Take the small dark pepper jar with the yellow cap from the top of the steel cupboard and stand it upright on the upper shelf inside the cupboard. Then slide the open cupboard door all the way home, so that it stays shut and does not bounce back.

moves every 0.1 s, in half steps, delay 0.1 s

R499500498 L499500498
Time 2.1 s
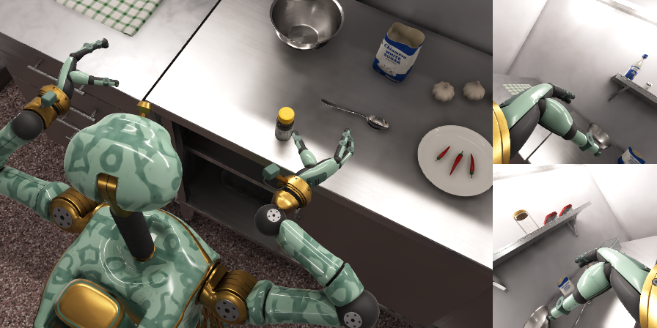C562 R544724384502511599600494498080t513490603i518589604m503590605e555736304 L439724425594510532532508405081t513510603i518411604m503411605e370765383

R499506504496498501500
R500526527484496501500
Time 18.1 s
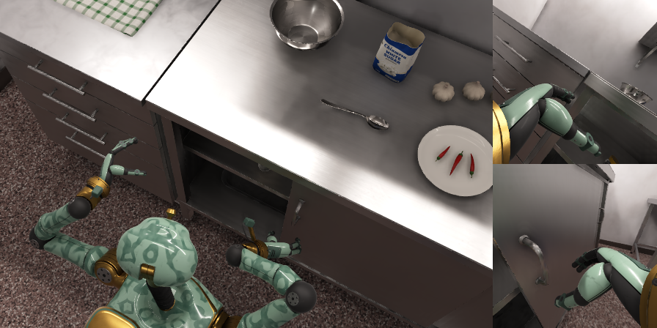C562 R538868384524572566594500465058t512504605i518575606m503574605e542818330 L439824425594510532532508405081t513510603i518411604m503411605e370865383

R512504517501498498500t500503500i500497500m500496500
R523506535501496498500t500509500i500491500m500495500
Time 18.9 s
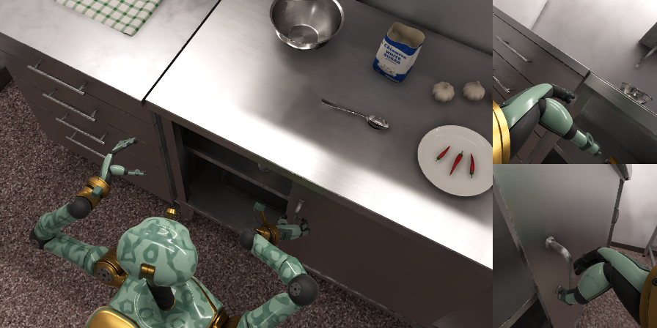C562 R546870400521570568596499471039t513514604i518565605m503567605e544822335 L439824425594510532532508405081t513510603i518411604m503411605e370865383

R469500516504492499500t500499500i500501500m500499500
R463500517504486499500
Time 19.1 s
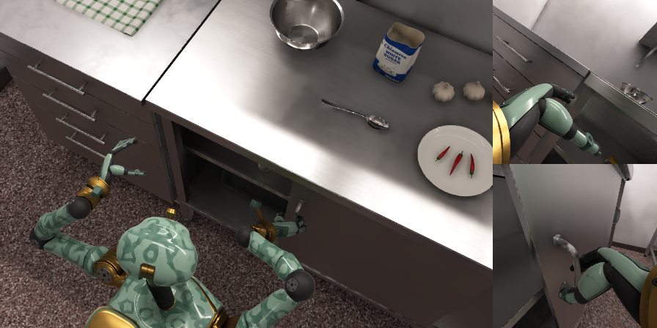C562 R542870402520569569596499473035t513516604i518563605m503565605e542822337 L438824425594510532532508405081t513510603i518411604m503411605e370865383

R447500524504478501500
R426500533504472501500
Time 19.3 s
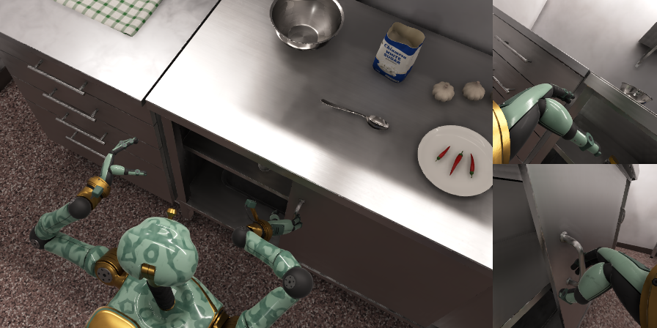C562 R539870404516568571598499478042t513514604i518570605m504568606e541822339 L439824425594510532532508405081t513510603i518411604m503411605e370865383

R410500542504466499500i500494500
R404502548504462499500i500493500m500496499
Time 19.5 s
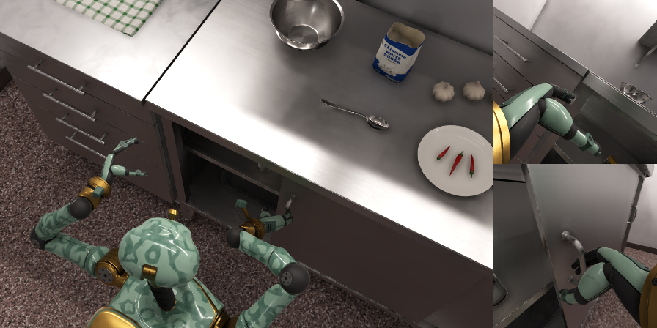C562 R530870408508567574599500489043t513514604i518571605m504568606e538821342 L439824425594510532532508405081t513510603i518411604m503411605e370865383

R404502548504462501500i500492501
R405502545506462500500i501492501m500499500e472512538
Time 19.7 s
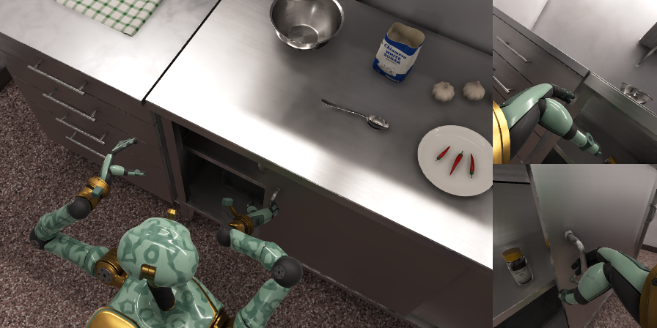C562 R520870413498566575600499503041t513513604i517569605m503565605e534821346 L438824425594510533532508406081t513510603i518411604m503411605e370865383

R407504545506462500500 L502500499
R406506547505462503500i501493500m500501500
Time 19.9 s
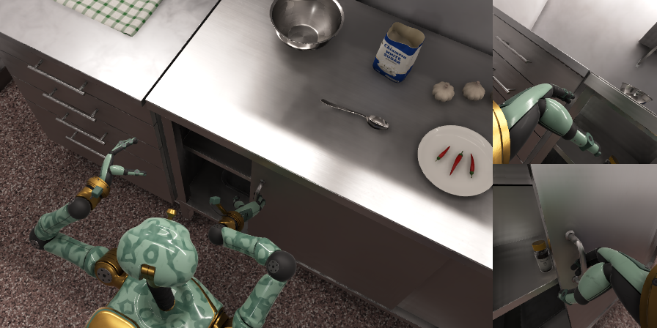C562 R509870418487564576599499517040t513513604i518567606m503565605e531822350 L439824425594510532532508406081t513510603i518411604m503411605e370865383

R406506547505460503500
R405506545505460503500
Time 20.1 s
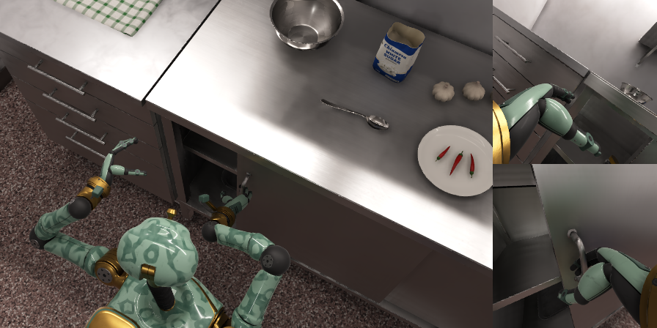C562 R499871423476563574595500530039t513513604i518565606m503565605e528823353 L439824425594510532532508405081t513510603i518411604m503411605e370865383

R405506545505460503500
R403506546505460503500i500497500
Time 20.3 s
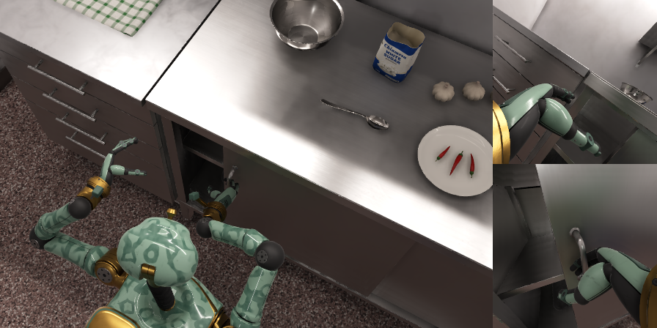C562 R489871428465561571590500544039t513513604i518564606m503565605e524825357 L439824425594510532532508405081t513510603i518411604m503411605e370865383

R405506545505462503500
R406506543505462503500
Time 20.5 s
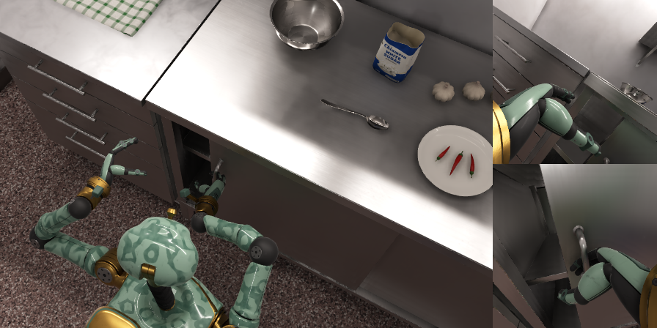C562 R478872434455559566583500556039t513513604i518564606m503566605e521828360 L439824425594510532532508405081t513510603i518411604m503411605e370865383

R417504538505466503500i499498499
R428502530505470503500
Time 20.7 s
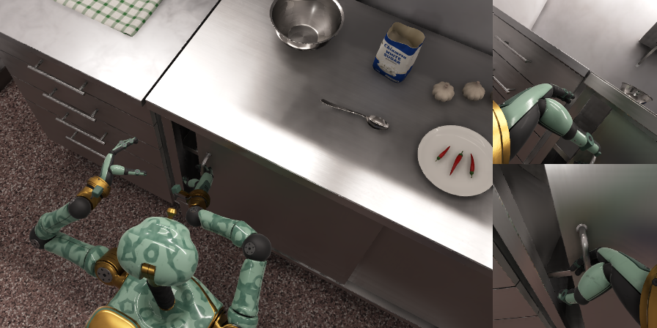C562 R469873438445558561575500567039t513513604i518564606m503566605e517831363 L439824425594510532532508405081t513510603i518411604m503411605e370865383

R446500521505476503500
R462500513502484501500i500499500
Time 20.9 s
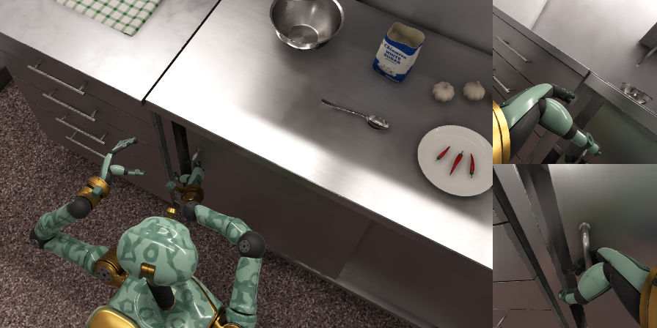C562 R461873442438556555566500575038t513513604i517564605m503566605e513834366 L439824425594510532532508405081t513510603i518411604m503411605e370865383

R479500506i501500500
Ri501500501
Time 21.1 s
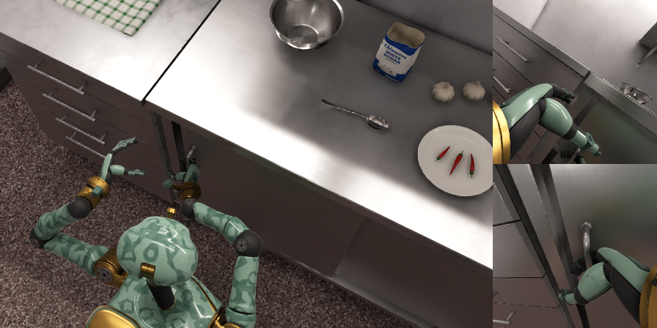C562 R459873443436556553564500577039t513513604i517564605m503566605e512835367 L439824425594510532532508405081t513510603i518411604m503411605e370865383

R495500497502498499500i501500501
hold
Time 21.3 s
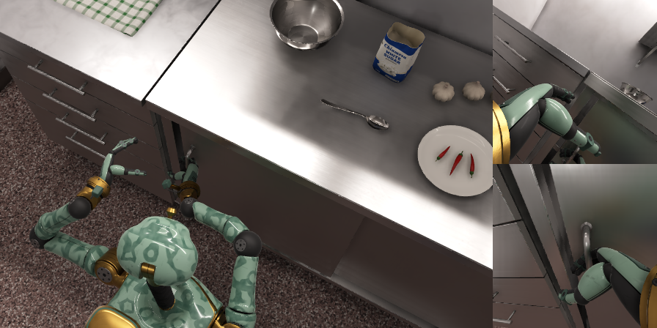C562 R458873443436555553564500577039t513513604i518565605m503566605e511835367 L439824425594510532532508405081t513510603i518411604m503411605e370865383

Ri500499500
hold
R493500498
R489500499
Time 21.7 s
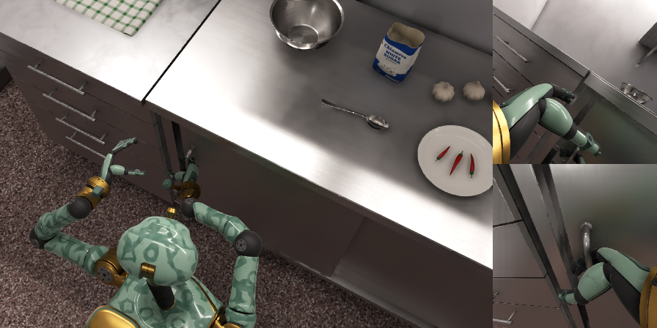C562 R458873443436555553564500577040t513513604i518566606m503566605e512835367 L439824425594510532532508405081t513510603i518411604m503411605e370865383

R485500500
R486500502
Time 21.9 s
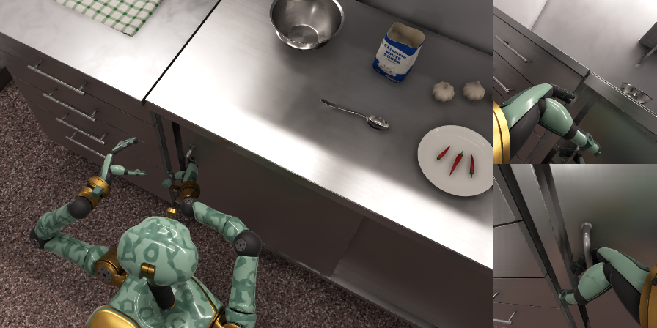C562 R458873444436555553564500577040t513513604i518566605m503566605e510836367 L439824425594510532532508405081t513510603i518411604m503411605e370865383

R485500500
R487500500
